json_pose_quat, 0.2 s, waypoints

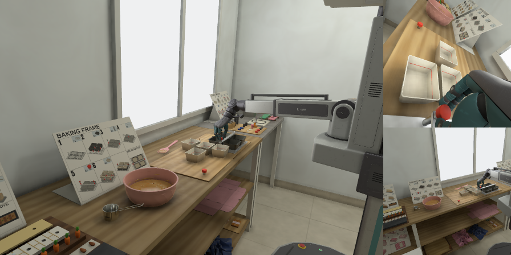R 705 92 92, 0 1 -100, 22 97 1, 18, tips 15 30 122, 24 63 123, 7 64 123, -8 30 74, -16 31 65. Base. Camera -222 1418 570, 64 -72 -25, -74 -67 4
{"arm": {"position": [0.705, 0.092, 0.092], "rotation": [0.001, -0.112, -0.994, -0.003], "gripper": 0.018, "thumb": [0.015, 0.030, 0.122], "index": [0.024, 0.063, 0.123], "middle": [0.007, 0.064, 0.123], "ring": [-0.008, 0.030, 0.074], "little": [-0.016, 0.031, 0.065]}, "base": [0.000, 0.000, 0.000]}

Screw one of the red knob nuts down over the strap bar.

{"arm": {"position": [0.705, 0.092, 0.093], "rotation": [0.002, -0.251, -0.968, 0.000], "gripper": 0.003, "thumb": [0.017, 0.044, 0.117], "index": [0.023, 0.054, 0.121], "middle": [0.006, 0.056, 0.120], "ring": [-0.008, 0.029, 0.071], "little": [-0.015, 0.030, 0.061]}}
